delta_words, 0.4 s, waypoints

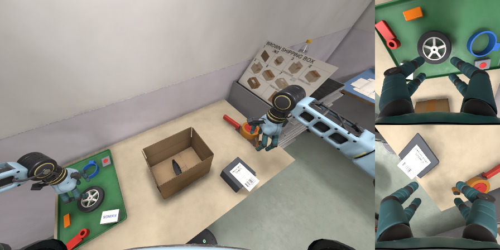R 308 490 334, 0 100 -1, 0 1 100, 69, tips 19 -43 131, 19 42 131, -19 43 131, -19 -43 131. L -439 608 171, 1 100 0, -33 1 95, 47, tips 19 31 131, 19 -31 131, -19 -32 131, -19 32 131. Base. Head 0 50. Camera 731, 0 76 65, 100 0 0

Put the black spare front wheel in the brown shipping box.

R right 0 tipaway 0 open 1t500499500i500501500m500501500r500500500 L left 14 down 25 near 13 ccw 4 tipleft 1 open 1t501499499i500500500m500500500r500501500 B500501499
